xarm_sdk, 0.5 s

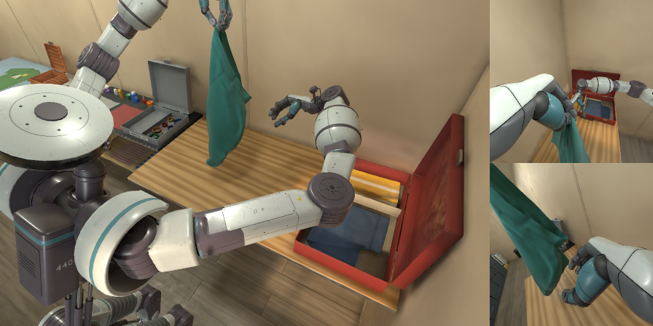R 795 -215 378, -53 59 -61, 74 67 -1, 49, tips 21 23 153, 30 93 155, 6 92 154. L 751 6 725, -34 -33 -88, -57 82 -9, 0, tips 11 -59 149, 28 -62 153, 4 -73 155. Base. Camera -77 -621 1006, 62 41 -67, 51 -86 -4
right.set_servo_cartesian([794.9, -215.0, 378.0, -179.3, -52.2, 131.3])
right.set_gripper_position(350)
right.move_thumb(20.8, 23.3, 153.0)
right.move_index(29.6, 93.0, 154.6)
right.move_middle(5.6, 92.4, 154.2)
left.set_servo_cartesian([750.6, 5.8, 724.5, -174.5, -28.1, -147.5])
left.set_gripper_position(0)
left.move_thumb(11.0, -58.6, 148.5)
left.move_index(27.8, -62.5, 152.7)
left.move_middle(4.0, -73.3, 155.5)
base.move(0.0, 0.0, 0.0)

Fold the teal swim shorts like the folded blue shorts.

right.set_servo_cartesian([802.9, -209.4, 385.2, -180.6, -52.8, 133.4])
right.set_gripper_position(366)
right.move_thumb(21.8, 22.3, 153.0)
right.move_index(29.5, 93.1, 154.6)
right.move_middle(5.6, 94.4, 154.2)
left.set_servo_cartesian([746.0, 8.7, 725.6, -173.7, -28.0, -149.9])
left.move_thumb(24.9, -83.9, 136.9)
left.move_index(29.0, -44.9, 143.7)
left.move_middle(6.2, -57.7, 148.1)
base.move(0.0, -0.1, 0.0)
